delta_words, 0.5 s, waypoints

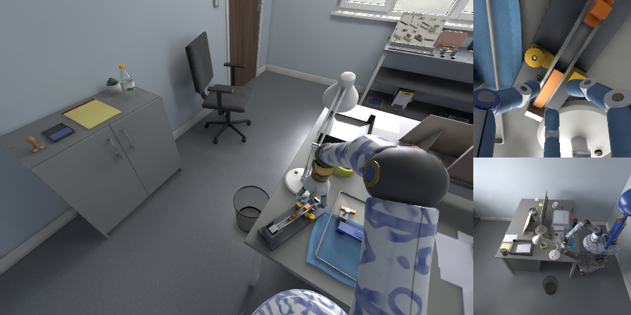R 290 689 429, 4 100 -4, -52 5 85, 35, tips 0 -24 147, 23 13 147, -23 13 147. Base. Head 31 46. Camera 764, 0 72 70, 100 0 0

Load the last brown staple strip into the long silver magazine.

R up 52 away 1 tipaway 0 close 4t500500500i498499500m503498500 B500500500
